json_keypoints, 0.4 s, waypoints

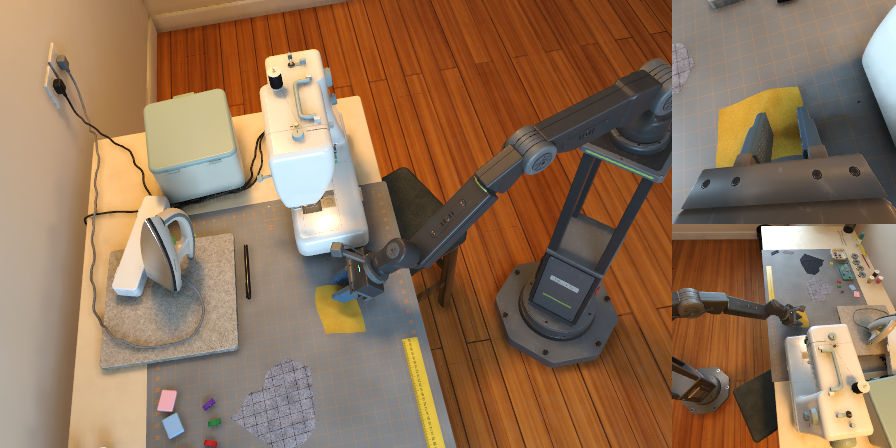R 381 633 768, 56 49 -67, 65 -76 0, 32. Camera -83 1125 2003, 38 -42 -82, -81 -58 -8
{"arm": {"points": [313.8, 574.1, 848.0, 364.2, 652.5, 768.0, 398.5, 612.9, 767.9]}}

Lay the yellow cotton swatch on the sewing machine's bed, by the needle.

{"arm": {"points": [314.5, 575.0, 845.3, 364.9, 653.4, 765.3, 399.2, 613.7, 765.2]}}
